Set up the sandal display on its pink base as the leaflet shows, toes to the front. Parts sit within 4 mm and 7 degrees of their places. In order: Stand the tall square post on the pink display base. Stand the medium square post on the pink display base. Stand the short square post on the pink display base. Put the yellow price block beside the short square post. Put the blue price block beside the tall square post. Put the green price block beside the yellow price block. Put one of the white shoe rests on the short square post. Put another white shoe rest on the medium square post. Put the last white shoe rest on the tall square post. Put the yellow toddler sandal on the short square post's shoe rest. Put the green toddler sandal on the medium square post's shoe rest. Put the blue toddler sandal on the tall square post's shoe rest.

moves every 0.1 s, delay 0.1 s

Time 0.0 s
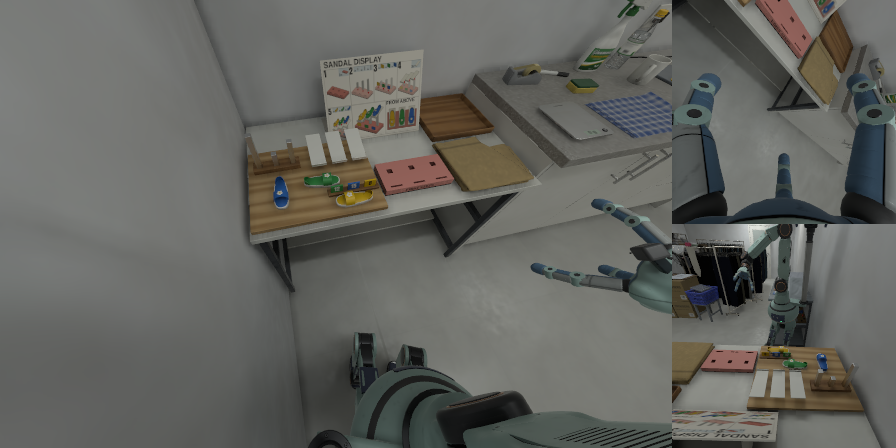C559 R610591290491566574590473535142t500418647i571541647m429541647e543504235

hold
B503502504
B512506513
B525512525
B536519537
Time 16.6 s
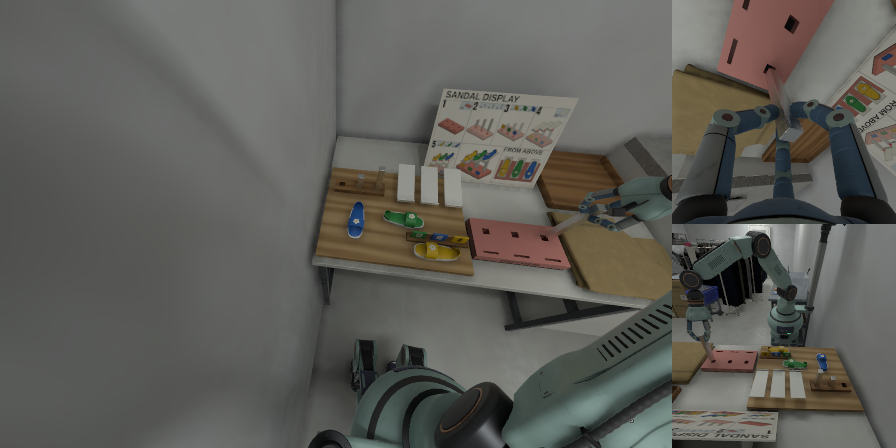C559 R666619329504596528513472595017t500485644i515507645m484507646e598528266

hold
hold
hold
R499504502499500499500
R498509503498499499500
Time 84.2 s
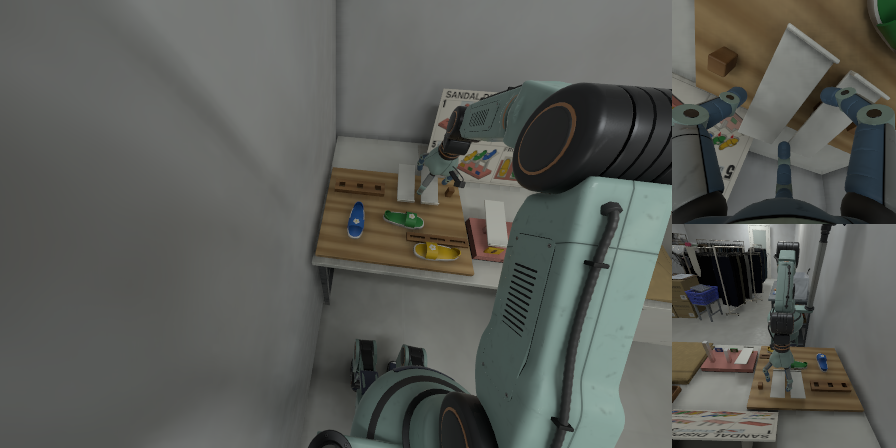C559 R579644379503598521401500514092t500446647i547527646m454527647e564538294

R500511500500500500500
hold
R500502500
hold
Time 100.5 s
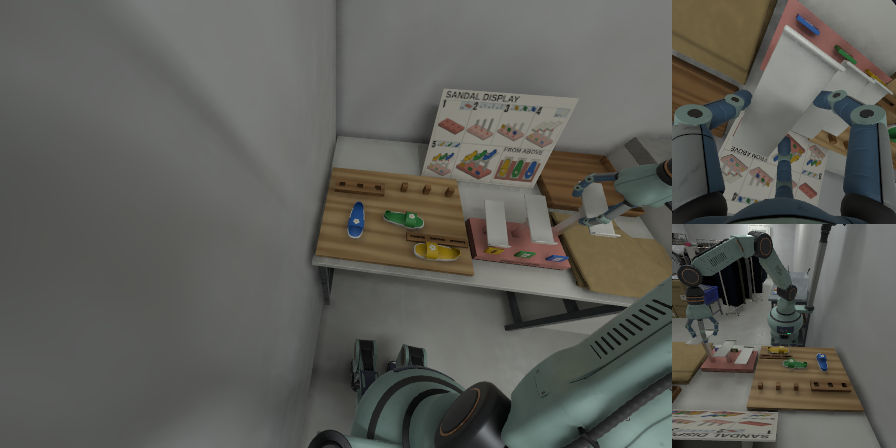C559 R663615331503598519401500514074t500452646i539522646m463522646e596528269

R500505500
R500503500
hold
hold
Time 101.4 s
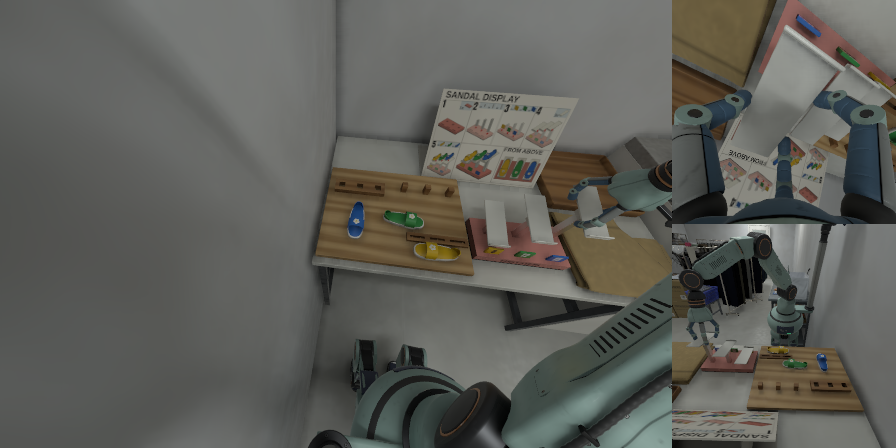C559 R663619331503598519401500514074t500452646i539522646m463522646e597529269

R500503500
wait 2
R500501500t500503500i499498500m501498500
Rt500501500i500500501m501500500
Rt500498500i502501500m498501500
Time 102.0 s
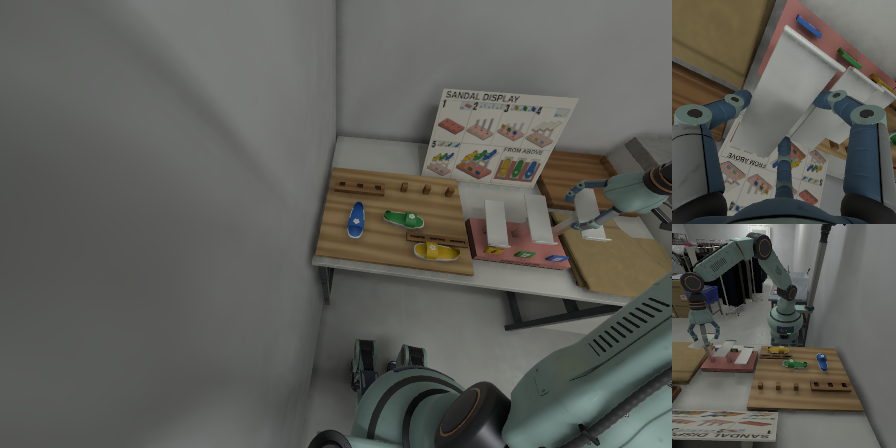C559 R663621331503598519401500514075t500451647i539523647m463523646e597530270

Rt500496500i504502500m496502500
R500500500t500490500i511506500m487506500
R500499500t500491500i509505500
R500493500t500496500m492504500
R499487500
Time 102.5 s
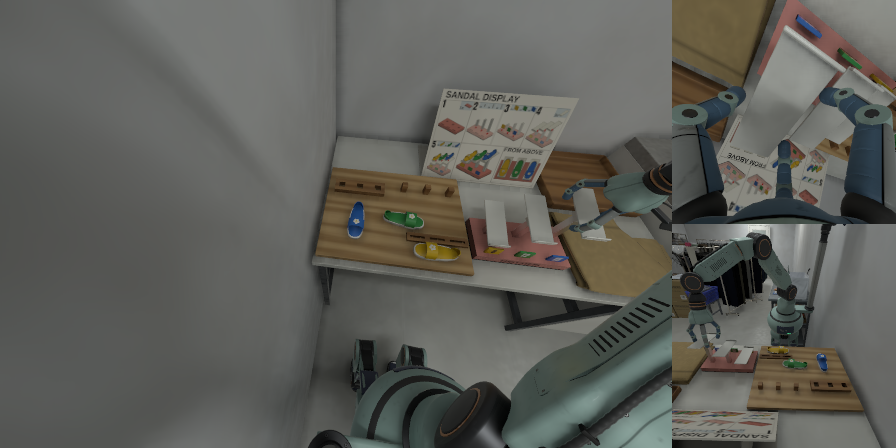C559 R663620331503598519401500514097t500442647i548528647m452528646e597529269

R494481499500502499500
R488478498501506499500t500501500
R481484496502510500500
R477491495503514499500
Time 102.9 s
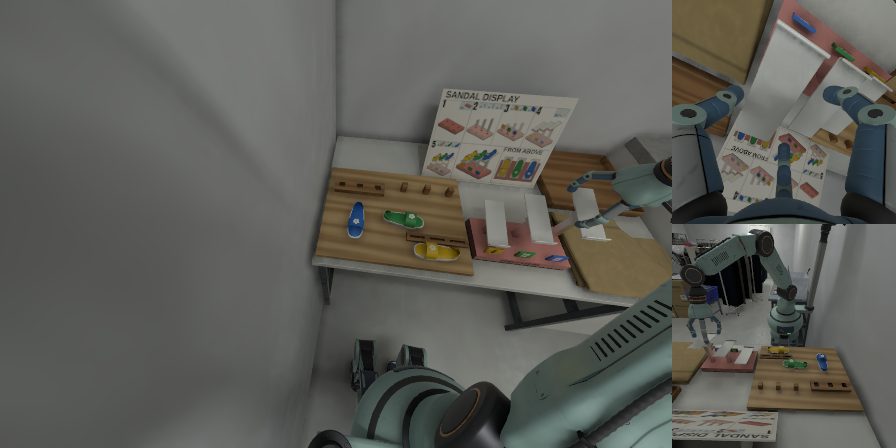C559 R659612331505598520402501520098t500443647i549528646m451528646e590524266

R477496496504517499500
R478498497506518499500
R479500497506517499500
R480501496506516499500
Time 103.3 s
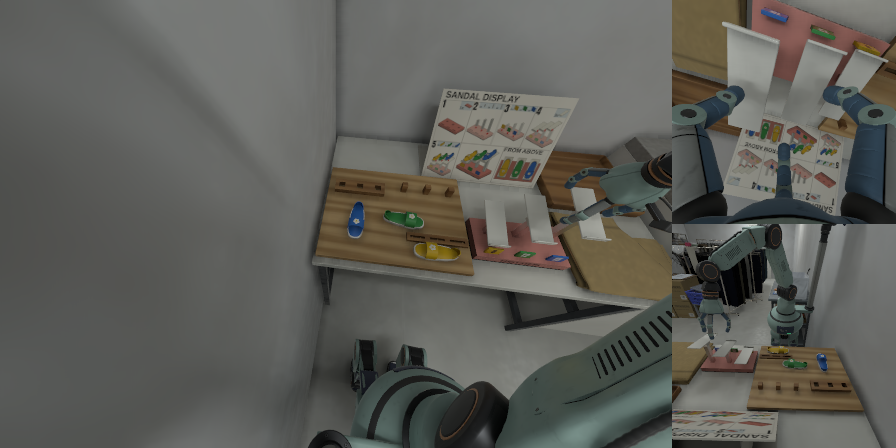C559 R649611329513596526410500544098t500443647i549528646m451528646e580516261

R479502496507517499500
R480503496508517500500
R480503496508516501500
R480504496508516502500
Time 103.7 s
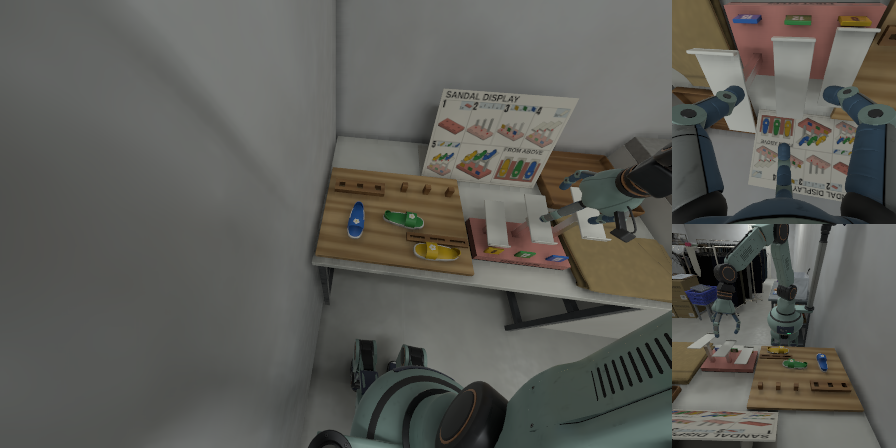C559 R641612327521592532424494565098t500443647i549528646m451528646e572511255

R479504496508516502500
R480504497508516503500
R480505496508516504500
R480505496508515505500
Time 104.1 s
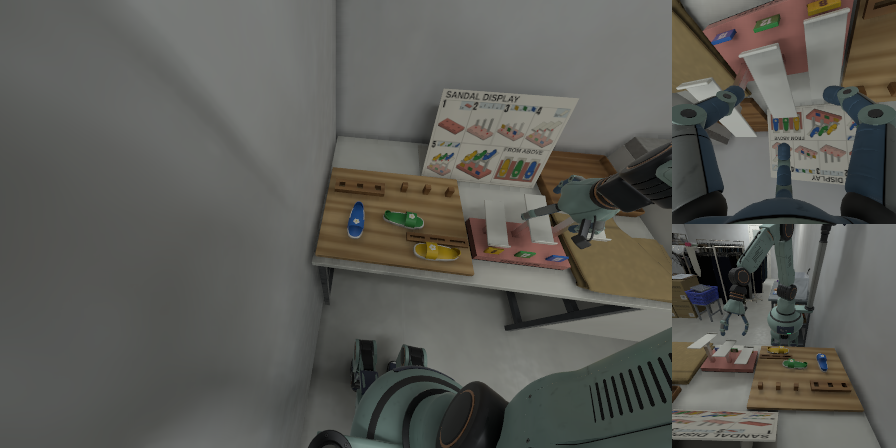C559 R632613326526589538443482580098t500443647i549528646m451528646e565509251

R480505496508515505500
R480506497508515506500
R480506497507515507500
R480506497507515508500
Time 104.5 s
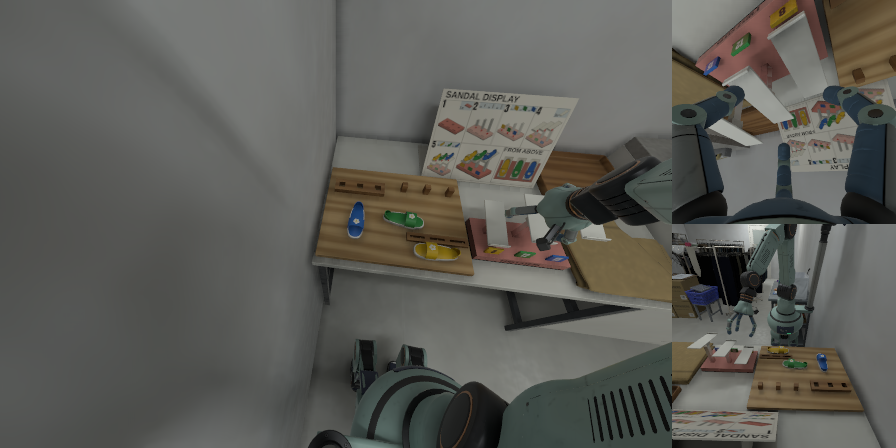C559 R623616325528586542465468588098t500443647i549528646m451528646e561507248

R480506497506515509500
R480506497506514510500
R481506497505514510500
R481506497504514510500
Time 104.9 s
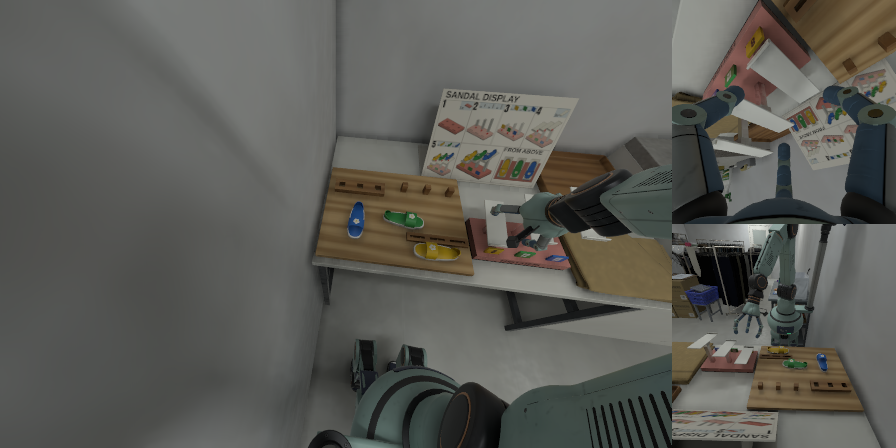C559 R614619323526586545491456589098t500443647i549528646m451528646e559506245

R481506497503514511500
R481507497503515511500
R481507497502515511500
R481507497501514511500
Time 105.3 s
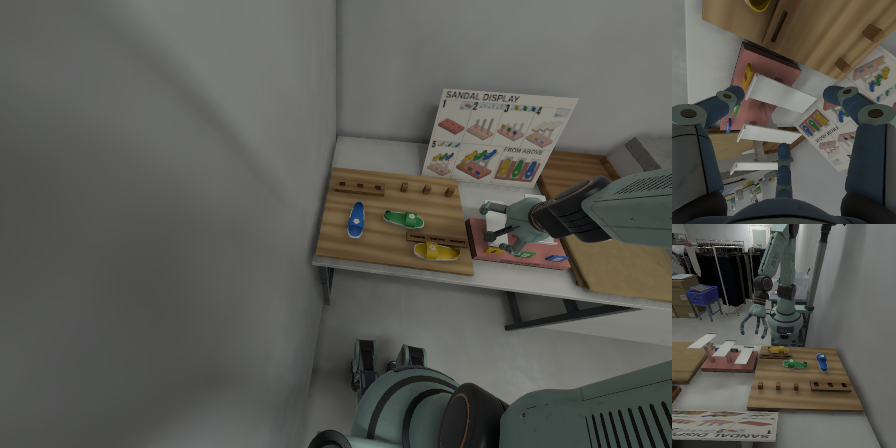C559 R606622322523587543518453586098t500443647i549528646m451528646e558506244

R482507498500514511500
R482507498499514512500
R482507498498515512500
R482507498498515511500
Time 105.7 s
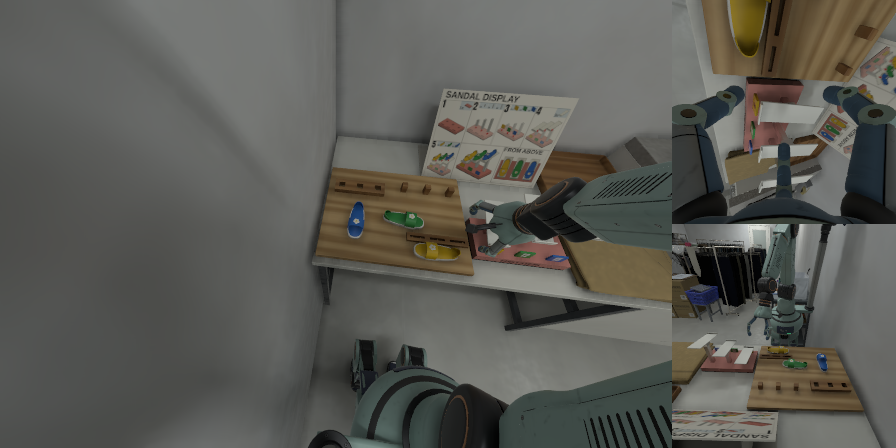C559 R597625320516591539544458579098t500443647i549528646m451528646e557506245

R482508498498515510500
R482508498497515510500
R483508498496515510500
R483508498495515509500
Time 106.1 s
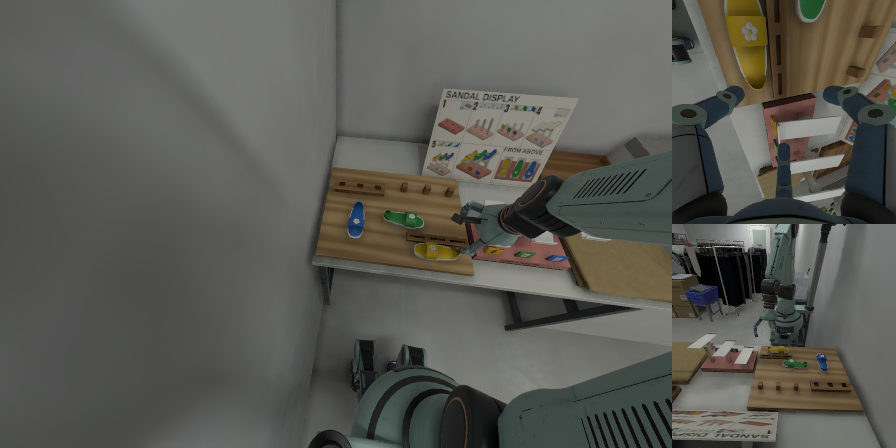C559 R590629319510594532567470568098t500443647i549528646m451528646e558506247

R483509497495516508500
R482509497495516508500
R481510498495516507500
R480512498495516506500
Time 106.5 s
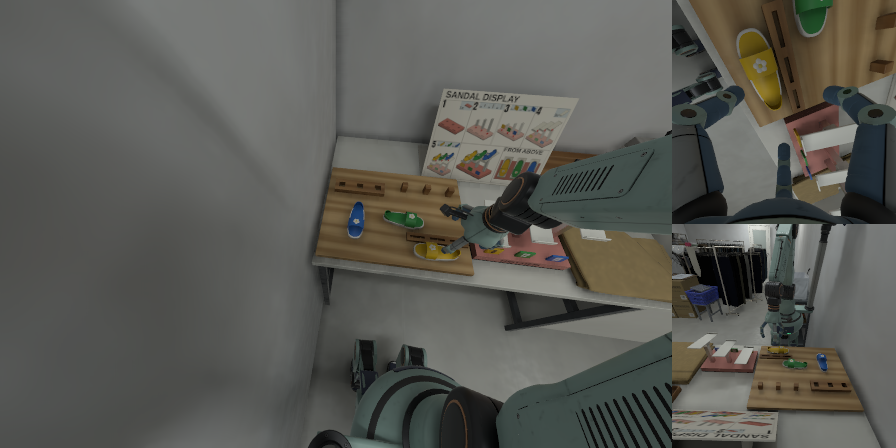C559 R582633318505597523584484551098t500443647i549528646m451528646e558508251

R480517497496513505500
R481519497498509503500
R488518498499505502500
R496514499
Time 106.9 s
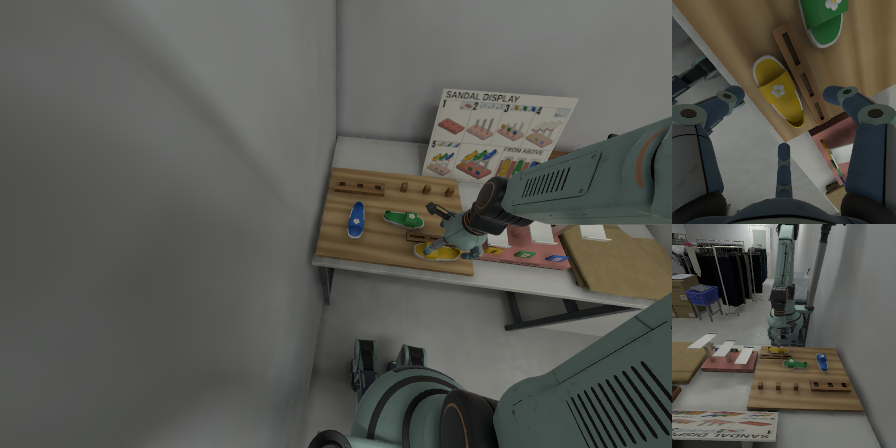C559 R573640317503598517593491536098t500443647i549528646m451528646e558510256

R500508499
R500502500
hold
hold
